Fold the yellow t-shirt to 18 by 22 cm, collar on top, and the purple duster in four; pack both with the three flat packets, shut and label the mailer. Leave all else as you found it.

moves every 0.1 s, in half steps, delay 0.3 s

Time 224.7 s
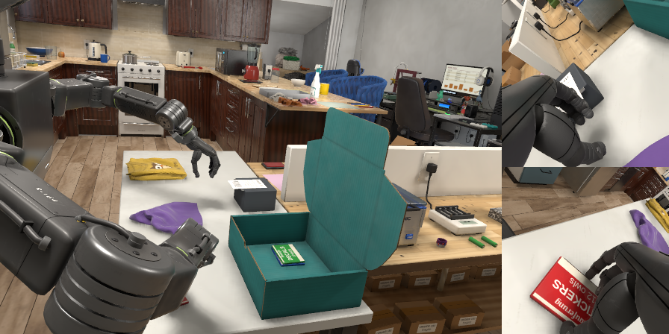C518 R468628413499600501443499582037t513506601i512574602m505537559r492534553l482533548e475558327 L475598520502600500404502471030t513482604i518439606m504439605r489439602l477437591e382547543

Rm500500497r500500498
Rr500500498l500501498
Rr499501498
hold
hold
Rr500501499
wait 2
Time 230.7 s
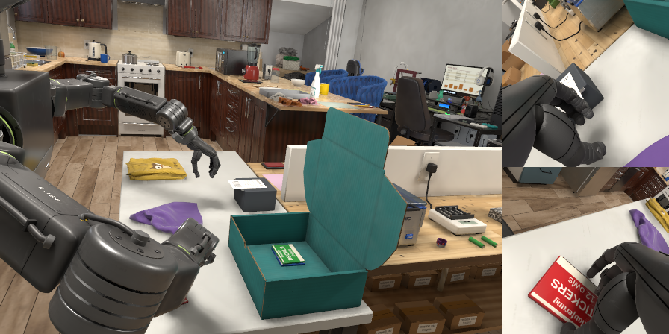C518 R468628414499600501443499582037t513506600i513573601m505537561r492534554l482533549e475558328 L475598520502600500404502471030t513482604i518439606m504439605r489439602l477437591e382547543

Rt500503499i500498499m500500497r500500498l500500498
Rt500504499i500497499r500500498l500500498
Rm500500498r500500498
Rm500500498r500500498l501501498
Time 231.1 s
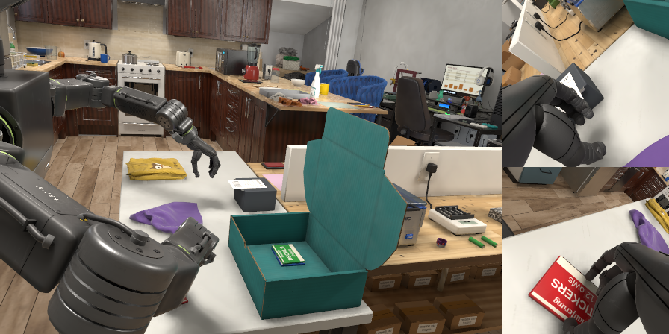C518 R468628414499600501443499582032t513509599i513570600m505537557r492534552l482533547e475558328 L475598520502600500404502471030t513482604i518439606m504439605r489439602l477437591e382547543

Rt500502500i501496500m500500498r500501498
Rl500501498
Rm500501498
Rm500501499r500501499
Rl500501499
hold
Rr499501499
hold
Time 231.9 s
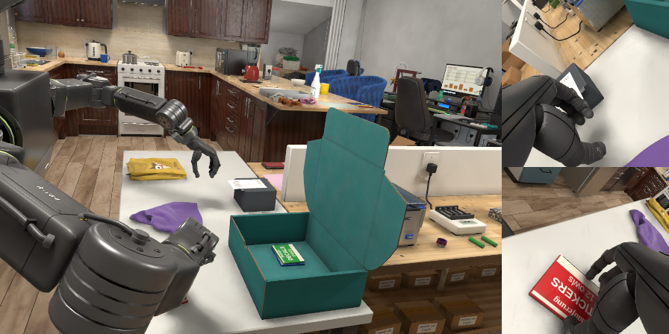C518 R468628414500600501443499582032t513510599i513571600m505538553r492535548l482535543e475558328 L475598520502600500404502471030t513482604i518439606m504439605r489439602l477437591e382547543

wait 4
R496500497
hold
hold
R498498500
hold
R498496500
R498494498
R498492498
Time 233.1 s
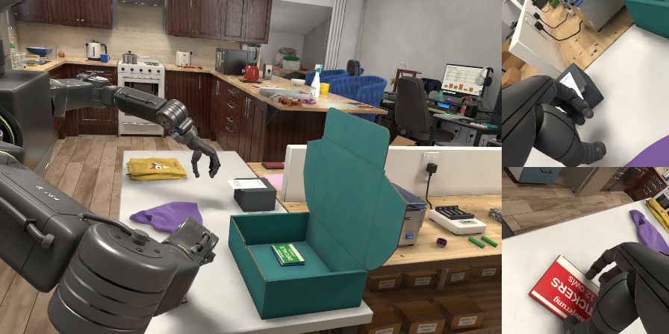C518 R468628414500600501443499582032t513510599i513571600m505538553r491536547l482535542e475558328 L475598520502600500404502471030t513482604i518439606m504439605r489439602l477437591e382547543

R498488498
R498486500
R500484500
R498482500
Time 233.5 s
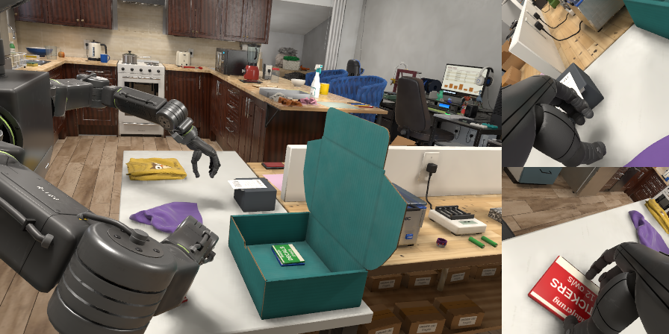C518 R468627414499600501443499582032t513510599i513571600m505538553r491536547l482535542e475557327 L475598520502600500404502471030t513482604i518439606m504439605r489439602l477437591e382547543

R498480498
R498484498
hold
hold
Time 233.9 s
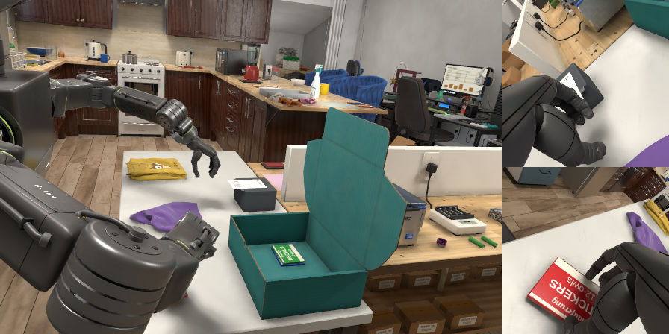C518 R468625414500600501443499582032t513510599i513571600m505538553r491536547l482535542e475556327 L475598520502600500404502471030t513482604i518439606m504439605r489439602l477437591e382547543

hold
hold
R502488500
R504474503500502500500
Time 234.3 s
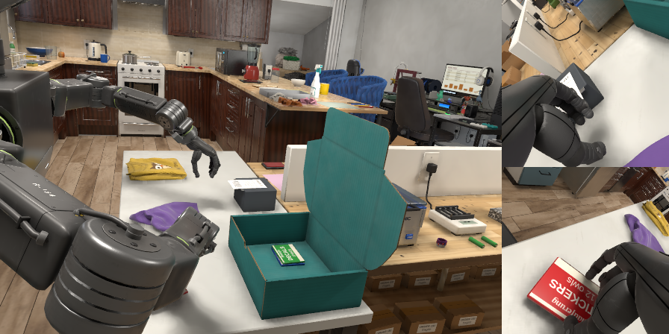C518 R468623414499600501443499582032t513510599i513571600m505538553r491536547l482535542e475556326 L475598520502600500404502471030t513482604i518439606m504439605r489439602l477437591e382547543

R509454508500504500500e506476503
R514442511498504500500i500496500e509472508
R519438516498504500500e511468508
R523442519498506500500
R526448523498506500500
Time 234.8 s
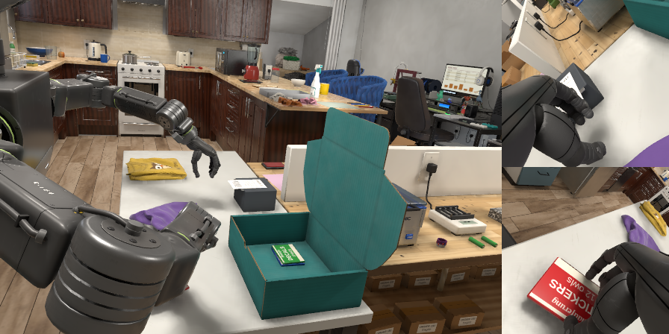C518 R469619415500600501444499583032t513510599i513571600m505538553r491536547l482535542e476553327 L475598520502600500404502471030t513482604i518439606m504439605r489439602l477437591e382547543

R530456526500508500500
R533460531500508498500t501502499
R538466534500508498500
R543468541500508498500t500502499
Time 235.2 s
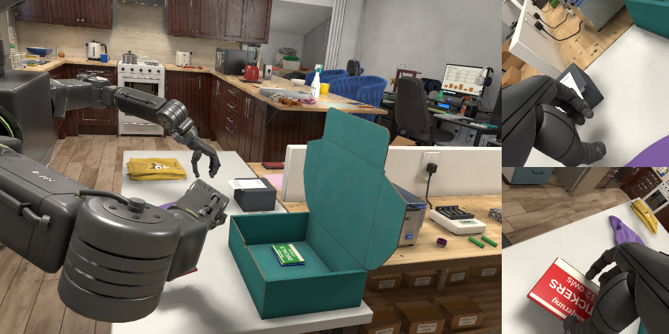C518 R473610418500600500447500585032t513510599i513571600m505538553r491536547l482535542e477550328 L475598520502600500404502471030t513482604i518439606m504439605r489439602l477437591e382547543

R547470543500508500500
R548474546500510500500
R550478548502510500500e519492548
R552482548502510500500e519488550
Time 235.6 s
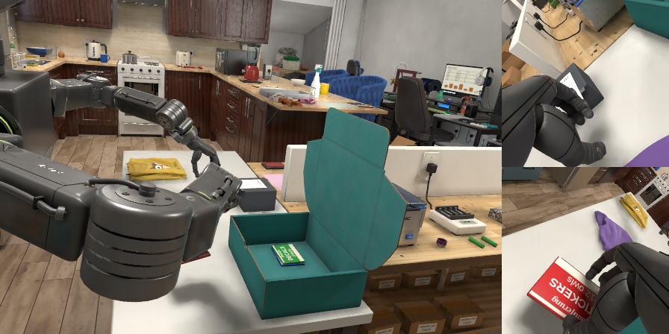C518 R479604423500600500450500587032t514510599i513571600m505538553r491536547l482535542e480548333 L475598520502600500404502471030t513482604i518439606m504439605r489439602l477437591e382547543

R552486548500508498500e517496552
R552492546500508498500e516498554
R552496546500508498500
R554500549500508498500
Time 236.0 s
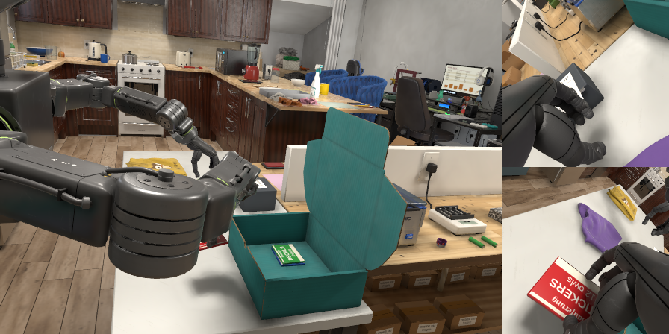C518 R489600432499600500456500590032t514510599i513571600m505538553r491536547l482535542e484546343 L475598520502600500404502471030t513482604i518439606m504439605r489439602l477437591e382547543

R556498551500508498500
R557500552500510498500
R558502550502510498500
R556504549502508498500
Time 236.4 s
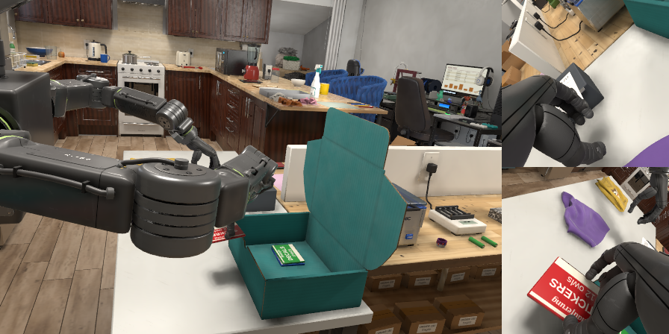C518 R497600439500600500459500591032t514510599i513571600m505538553r491536547l482535542e485546350 L475598520502600500404502471030t513482604i518439606m504439605r489439602l477437591e382547543

R552504546500508500500
R547506541500508500500e500504565
R544506537500508498500
R537510529500508498500
